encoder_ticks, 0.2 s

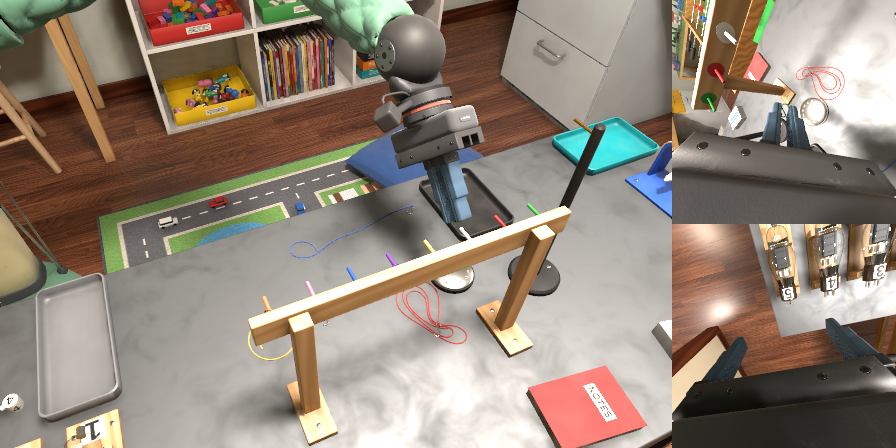R joints 86 11 -60 74 77 -116 58, 885 53 178, 0 0 -100, 0 100 0, 110. L joints 27 105 -34 89 116 -38 91, 685 896 129, 72 0 -69, -66 -29 -69, 9. Torso joints 456. Camera 1037 585 586, -63 26 -73, 40 92 -1
3022,2178,1360,2888,2919,732,2710,110,2351,3247,1657,3058,3363,1616,3080,9,456

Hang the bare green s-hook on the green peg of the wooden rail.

3022,2178,1360,2889,2919,732,2710,110,2365,3254,1634,3057,3396,1659,3147,9,456
